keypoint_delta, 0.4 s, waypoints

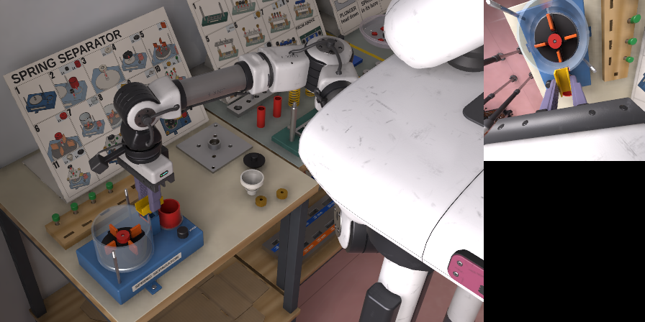R -173 856 844, 0 100 0, -70 0 71, 23. Base. Camera 989, 0 67 75, 100 0 0

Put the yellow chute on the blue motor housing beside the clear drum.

R501518501497499502504500495 B500500500
